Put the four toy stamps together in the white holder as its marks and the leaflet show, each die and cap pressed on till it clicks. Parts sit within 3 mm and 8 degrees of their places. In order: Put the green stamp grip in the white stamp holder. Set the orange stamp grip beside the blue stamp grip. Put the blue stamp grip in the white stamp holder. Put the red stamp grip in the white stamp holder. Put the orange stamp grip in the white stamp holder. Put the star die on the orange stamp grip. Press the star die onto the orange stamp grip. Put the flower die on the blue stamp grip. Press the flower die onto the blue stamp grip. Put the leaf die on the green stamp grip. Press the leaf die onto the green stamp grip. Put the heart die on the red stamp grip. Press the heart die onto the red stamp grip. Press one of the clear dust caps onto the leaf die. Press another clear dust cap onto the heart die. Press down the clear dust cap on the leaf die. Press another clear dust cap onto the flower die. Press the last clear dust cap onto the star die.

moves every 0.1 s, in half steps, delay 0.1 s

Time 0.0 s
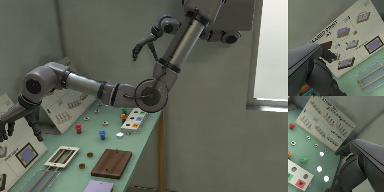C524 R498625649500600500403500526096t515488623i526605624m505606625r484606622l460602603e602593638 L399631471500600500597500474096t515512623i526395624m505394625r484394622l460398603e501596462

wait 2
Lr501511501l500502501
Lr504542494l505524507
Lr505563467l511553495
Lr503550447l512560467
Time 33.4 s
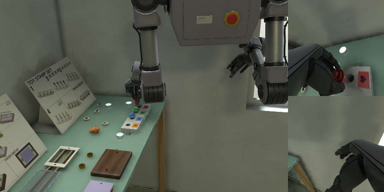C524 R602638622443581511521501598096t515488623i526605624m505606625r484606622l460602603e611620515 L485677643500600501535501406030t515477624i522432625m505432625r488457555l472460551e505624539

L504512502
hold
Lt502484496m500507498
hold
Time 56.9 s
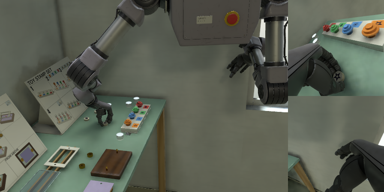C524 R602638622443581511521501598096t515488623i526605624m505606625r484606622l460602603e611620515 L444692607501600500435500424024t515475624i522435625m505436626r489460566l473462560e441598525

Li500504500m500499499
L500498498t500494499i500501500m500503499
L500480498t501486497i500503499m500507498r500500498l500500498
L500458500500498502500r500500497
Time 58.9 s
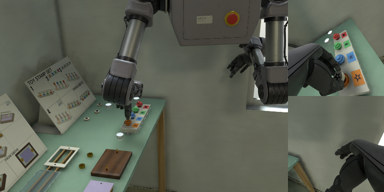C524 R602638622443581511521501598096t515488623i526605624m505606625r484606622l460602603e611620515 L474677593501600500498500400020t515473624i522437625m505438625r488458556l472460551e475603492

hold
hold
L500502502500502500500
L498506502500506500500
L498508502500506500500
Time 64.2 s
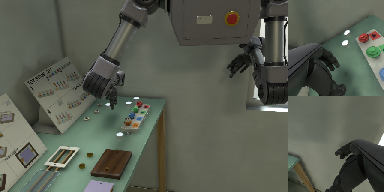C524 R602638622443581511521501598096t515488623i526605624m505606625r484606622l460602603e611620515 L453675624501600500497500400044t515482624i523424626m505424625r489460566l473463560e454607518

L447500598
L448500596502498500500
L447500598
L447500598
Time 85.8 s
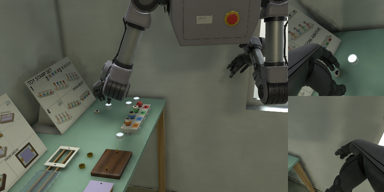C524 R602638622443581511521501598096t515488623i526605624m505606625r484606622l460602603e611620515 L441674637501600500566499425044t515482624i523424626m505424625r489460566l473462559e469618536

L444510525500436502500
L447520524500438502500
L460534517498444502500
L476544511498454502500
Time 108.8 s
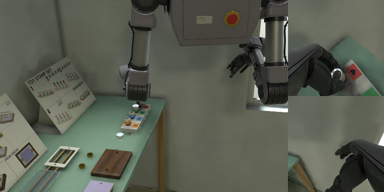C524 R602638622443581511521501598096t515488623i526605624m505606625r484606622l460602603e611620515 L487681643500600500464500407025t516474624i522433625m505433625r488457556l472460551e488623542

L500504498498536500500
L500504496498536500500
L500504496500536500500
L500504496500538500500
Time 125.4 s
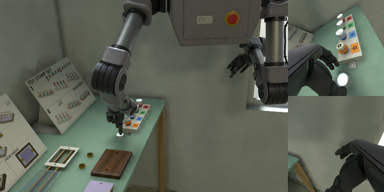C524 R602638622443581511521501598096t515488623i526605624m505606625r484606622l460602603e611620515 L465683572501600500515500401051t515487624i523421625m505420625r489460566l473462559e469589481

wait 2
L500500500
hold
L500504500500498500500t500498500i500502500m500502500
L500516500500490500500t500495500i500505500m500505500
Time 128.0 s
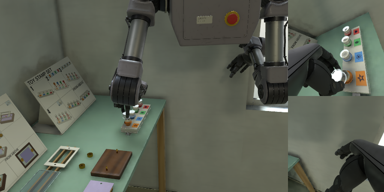C524 R602638622443581511521501598096t515488623i526605624m505606625r484606622l460602603e611620515 L473673591500600500524499403026t515475624i522434625m505434625r488458557l473461553e481602489

L503508506r500499499l500499498
hold
hold
hold
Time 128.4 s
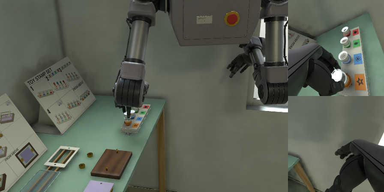C524 R602638622443581511521501598096t515488623i526605624m505606625r484606622l460602603e611620515 L474675593500600500524500403026t515475624i522434625m505434625r488457556l472460551e484605491

L500502500
L500506500
L500508500
L500508500
L500508500
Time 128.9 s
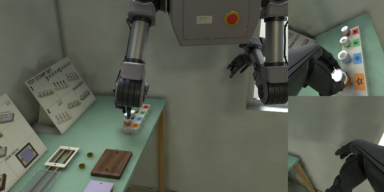C524 R602638622443581511521501598096t515488623i526605624m505606625r484606622l460602603e611620515 L474676593500600500524500403026t515475624i522434625m505434625r488457556l472460551e484605491

L500510500
L500512500
L500512500
L500512500
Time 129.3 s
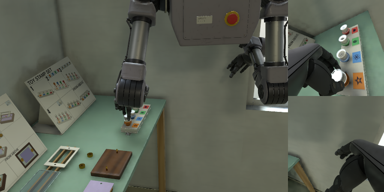C524 R602638622443581511521501598096t515488623i526605624m505606625r484606622l460602603e611620515 L474678593500600500524500403026t515475624i522434625m505434625r488457556l472460551e485606492

L500512500
L500512500
L500512500
L500512500
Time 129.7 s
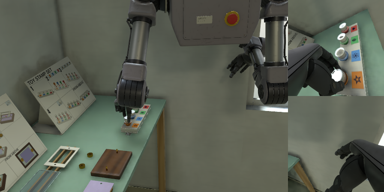C524 R602638622443581511521501598096t515488623i526605624m505606625r484606622l460602603e611620515 L473680593500600500524500403026t515475624i522434625m505434625r488457556l472460551e485606493

L500512498
L500514498
hold
hold
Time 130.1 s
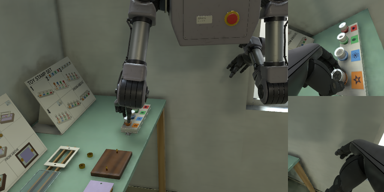C524 R602638622443581511521501598096t515488623i526605624m505606625r484606622l460602603e611620515 L473681593500600500524500403026t515475624i522435625m505435625r488457556l472460551e486607493

hold
Lt502481495i499509497m500509497
L500508496498498500500t499500500i500501500m500501500
Lt500501500i500499500m500499500
L502508496500498500500
L502502496t501499500i500499500m500499500
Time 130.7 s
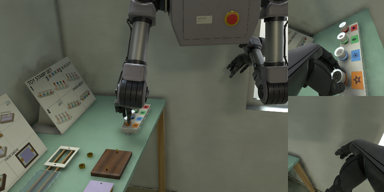C524 R602638622443581511521501598096t515488623i526605624m505606625r484606622l460602603e611620515 L473682593500600499525499403029t514478624i522434625m505434625r488457556l472460551e486607493

L500494498t501500500i500499500m500499500
L498484500t500504500i500495500m500495500
L500470500500498500500t500507500i501490500m500490500r500502505l500501504
L500452500500490500500t500509500i501489500m500489500r500501505
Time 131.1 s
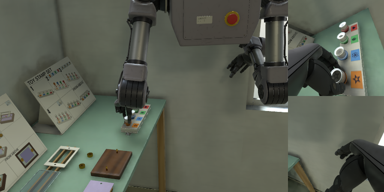C524 R602638622443581511521501598096t515488623i526605624m505606625r484606622l460602603e611620515 L474681593500600500525500403033t515479624i522431625m505431625r488457556l472460551e486607493

L500438500500482500500t500505500r500501505l500501505
L500436502500474500500r500501505l500501505
L498442504500468500500r500501505
L488452513500464500500
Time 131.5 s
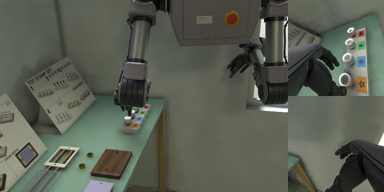C524 R602638622443581511521501598096t515488623i526605624m505606625r484606622l460602603e611620515 L473669593500600500536500407051t515487624i523421625m505420625r489459563l473462557e488605490

L477464521500464502500l500500501
L468480530498466502500t500499500
L463492536498468500500
L466500532500474500500
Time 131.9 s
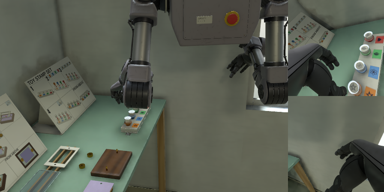C524 R602638622443581511521501598096t515488623i526605624m505606625r484606622l460602603e611620515 L469662597500600500558500419051t515487624i523420625m505420625r489460566l473462559e490609495

L473506525500482502500
L486510512500490502500
L495508505
hold
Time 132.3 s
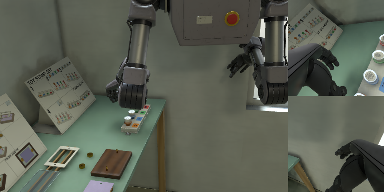C524 R602638622443581511521501598096t515488623i526605624m505606625r484606622l460602603e611620515 L464662602500600500569500428051t515486624i523420625m505420625r489460566l473462559e485613502

hold
hold
L502478496t500502500i500498500m500498500
L505452493t500506500i501495500m500495500
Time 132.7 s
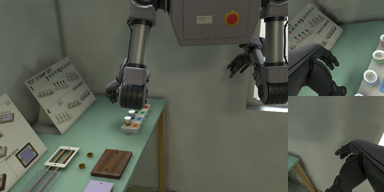C524 R602638622443581511521501598096t515488623i526605624m505606625r484606622l460602603e611620515 L464663602500600500570500428051t515486624i523420625m505420625r489460566l473462559e486613502

L505428489t500509500i501491500m500492500
L506420487t500509500i501492500m500492500
L505430489
L505448493
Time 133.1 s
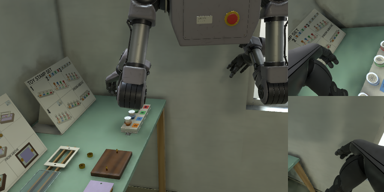C524 R602638622443581511521501598096t515488623i526605624m505606625r484606622l460602603e611620515 L465650600500600500570500428067t515494624i524412625m505413625r489460566l473462559e484611500

L502474496
hold
L500500500
hold
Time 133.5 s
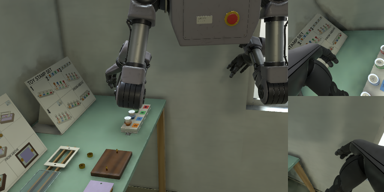C524 R602638622443581511521501598096t515488623i526605624m505606625r484606622l460602603e611620515 L465643599500600500570500428071t515497624i524411625m505410625r489460566l473462559e484611501

hold
hold
hold
hold
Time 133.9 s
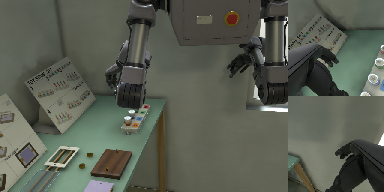C524 R602638622443581511521501598096t515488623i526605624m505606625r484606622l460602603e611620515 L465643599500600500570500428071t515497624i524411625m505410625r489460566l473462559e484611501

hold
hold
hold
hold
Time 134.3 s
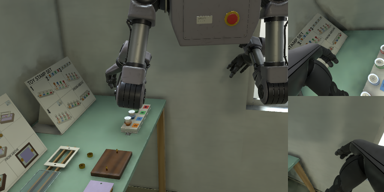C524 R602638622443581511521501598096t515488623i526605624m505606625r484606622l460602603e611620515 L465643599500600500570500428071t515497624i524411625m505410625r489460566l473462559e484611501

done
